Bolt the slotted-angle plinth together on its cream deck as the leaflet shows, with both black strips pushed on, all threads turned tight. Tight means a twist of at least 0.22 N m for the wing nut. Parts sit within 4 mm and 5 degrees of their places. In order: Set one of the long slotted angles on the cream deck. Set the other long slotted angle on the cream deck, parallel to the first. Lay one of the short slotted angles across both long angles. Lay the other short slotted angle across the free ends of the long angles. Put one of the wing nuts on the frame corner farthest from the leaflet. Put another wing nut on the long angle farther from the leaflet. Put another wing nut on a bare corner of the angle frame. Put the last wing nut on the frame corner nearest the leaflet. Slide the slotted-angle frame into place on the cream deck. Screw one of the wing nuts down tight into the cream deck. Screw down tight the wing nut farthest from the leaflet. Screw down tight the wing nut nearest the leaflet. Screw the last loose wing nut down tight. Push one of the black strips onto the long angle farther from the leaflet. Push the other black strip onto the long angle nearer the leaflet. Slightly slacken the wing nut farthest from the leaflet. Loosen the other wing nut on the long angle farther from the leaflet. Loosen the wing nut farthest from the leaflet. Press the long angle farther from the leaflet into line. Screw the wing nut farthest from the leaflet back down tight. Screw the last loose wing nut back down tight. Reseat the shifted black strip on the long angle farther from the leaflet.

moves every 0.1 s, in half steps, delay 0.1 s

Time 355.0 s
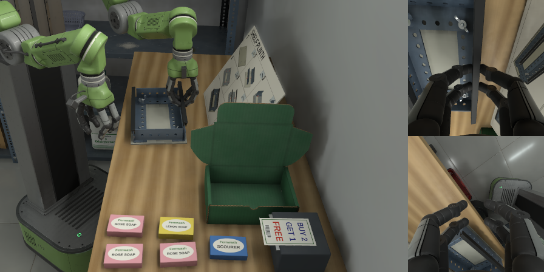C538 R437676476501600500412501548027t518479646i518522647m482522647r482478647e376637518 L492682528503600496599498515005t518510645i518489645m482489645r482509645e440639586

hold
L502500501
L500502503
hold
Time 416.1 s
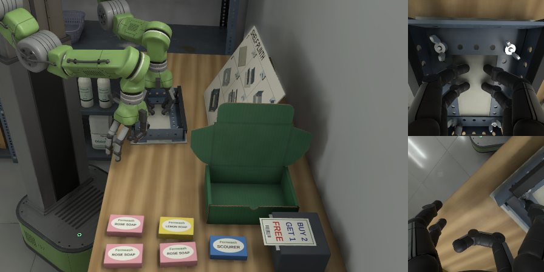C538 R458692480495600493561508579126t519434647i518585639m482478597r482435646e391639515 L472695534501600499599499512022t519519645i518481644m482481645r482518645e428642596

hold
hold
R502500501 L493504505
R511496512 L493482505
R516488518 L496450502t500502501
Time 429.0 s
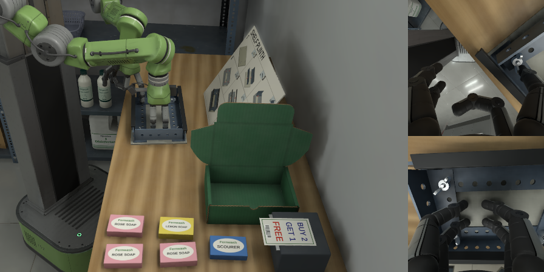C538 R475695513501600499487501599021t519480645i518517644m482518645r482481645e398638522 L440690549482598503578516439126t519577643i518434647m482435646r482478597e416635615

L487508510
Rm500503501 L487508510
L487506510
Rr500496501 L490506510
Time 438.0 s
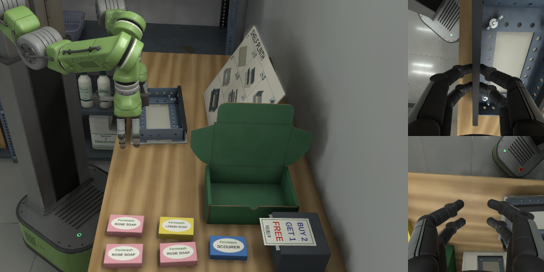C538 R459676469500600500487500599039t519472647i518528647m482528647r482472647e395633508 L454684522500600500599500513003t518509645i518490645m482491645r482510645e426637592

L499510502
L500510503
L500506503
hold
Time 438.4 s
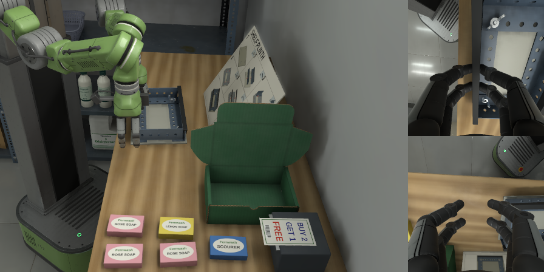C538 R459676470500600500487500599039t519472647i518528647m482528647r482472647e395633508 L454686522500600500599500514002t518509645i518490645m482491645r482509645e426638592

hold
hold
L499502502
L499506502
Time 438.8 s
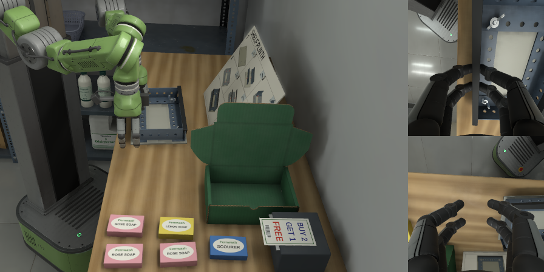C538 R459676470500600500487500599039t519472647i518528647m482528647r482472647e395633508 L454686522500600500599500513002t518509645i518490645m482491645r482509645e426638593

L499508502
L499510502
L499508502
L500510503
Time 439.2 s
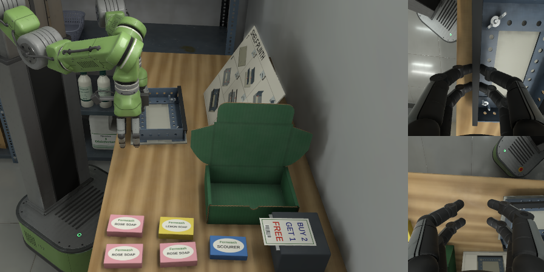C538 R459676470500600500487500599039t519472647i518528647m482528647r482472647e395633508 L454688522500600499599500513002t518509645i518490645m482491645r482509645e426639593

hold
hold
L499504502
L498498503
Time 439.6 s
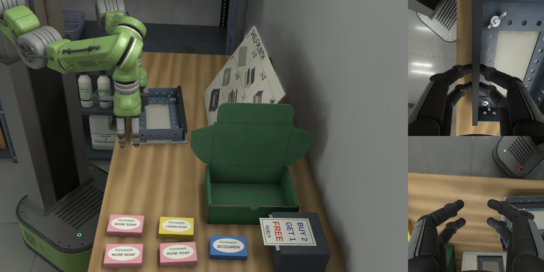C538 R459676470500600500487500599039t519472647i518528647m482528647r482472647e395633508 L454688522500600499599500513002t518509645i518490645m482491645r482509645e426639593

L498492503
L499490502
L499490502
hold
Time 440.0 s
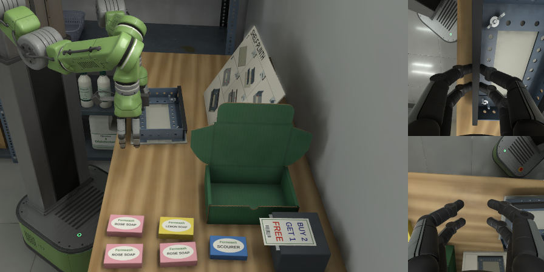C538 R459676469500600500487500599039t519472647i518528647m482528647r482472647e395633508 L454687522500600500599500513002t518509645i518490645m482491645r482509645e426638593

L498498503
hold
hold
L502504501500498503500
L500506503
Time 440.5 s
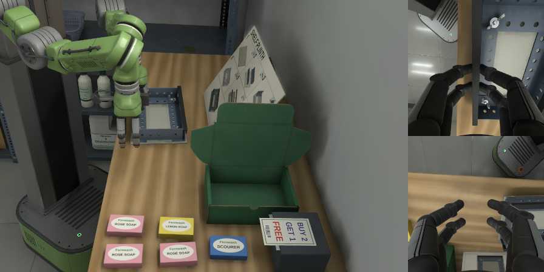C538 R459676470500600500487500599039t519472647i518528647m482528647r482472647e395633508 L454686522500600500599500513002t518509645i518490645m482491645r482509645e426638593

L500508503500500503500
L500510503
L499508502
L499508502
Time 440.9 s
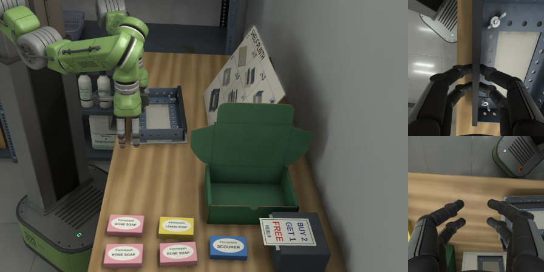C538 R459676470500600500487500599039t519472647i518528647m482528647r482472647e395633508 L454688522498600500599502513002t518509645i518490645m482491645r482509645e426638592

hold
hold
Lt500487494i500519490m500520490r500481491
L500506503t500501500i500501500m500501500r500499500
L500504503i500499500m500499500r500501500
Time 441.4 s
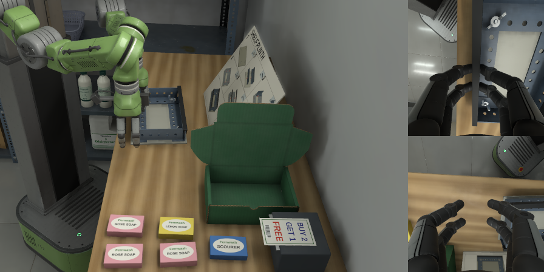C538 R459676470500600500487500599039t519472647i518528647m482528647r482472647e395633508 L454688522498600499599502514003t518509645i518490645m482490646r482509645e426639592

L499504502t500502500i500499500m500499500r500501500
L499502502t500502500i500499500m500499500r500502500
L499498502t500502500i500499500m500499500r500502500
L498494503t500508501i500492500m500491500r500509501
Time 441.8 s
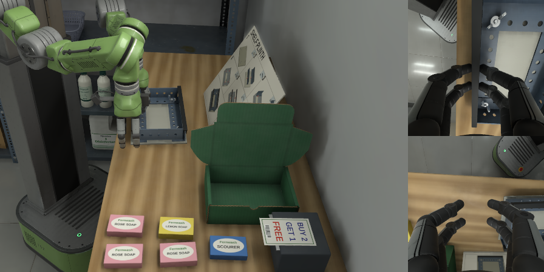C538 R459676469500600500487500599039t519472647i518528647m482528647r482472647e395633508 L454688522498600500599502514009t518512645i518487646m482487646r482512645e426639592

L498492503t500508501i500490500m500489500r500509501
L499486502t500507501i500492501m500492500
L499480502r500504501
L499476502t500502500
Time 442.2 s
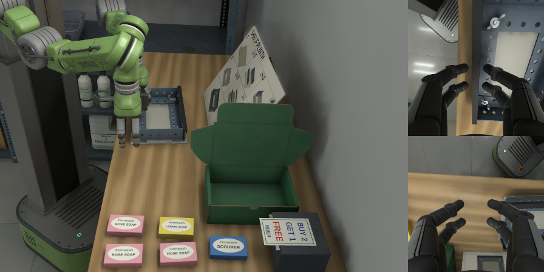C538 R459676470500600500487500599039t519472647i518528647m482528647r482472647e395633508 L454686522498600500599502514026t518520646i518478646m482478646r482520646e426638592

L499474502
L499482502t500501500r500501500
hold
hold
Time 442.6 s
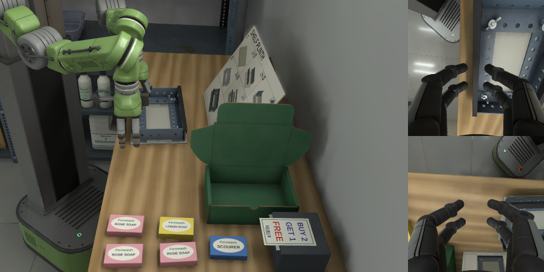C538 R459676470500600500487500599039t519472647i518528647m482528647r482472647e395633508 L454682522498600500599502514028t518522646i518478647m482478646r482522647e427636592

hold
L495478503t500506500i500494500m500494500r500506500
L487456510
L463442524498500499500
L439442541500500497500
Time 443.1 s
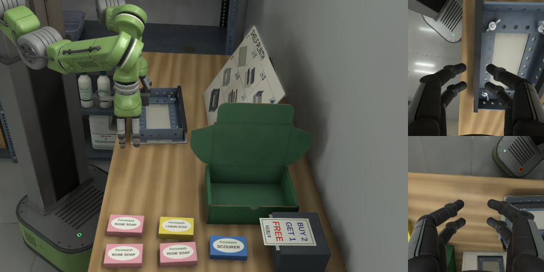C538 R459676469500600500487500599039t519472647i518528647m482528647r482472647e395633508 L453678522498600500599502514036t518526646i518474647m482474646r482526647e426635592

L427448549
L430460546
L443472536
L460482524503500500500
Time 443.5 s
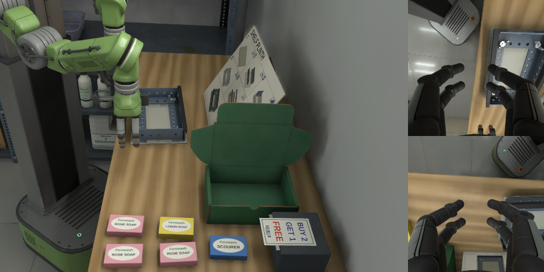C538 R459676470500600500487500599039t519472647i518528647m482528647r482472647e395633508 L440667531500600499599500514040t518528646i518472647m482472646r482528647e421630602

L480490512
Le498464516
Le497468513
Le497468513
